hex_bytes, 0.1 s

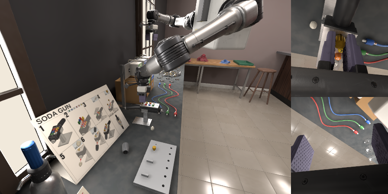R 49 39 1239, -4 100 -4, -57 1 82, 94. L -13 380 769, 0 100 0, 15 0 99, 16. Base. Camera 549, 0 42 91, 100 -1 0

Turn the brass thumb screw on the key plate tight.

8008008008008008000008008008008007FF880AC7800800800
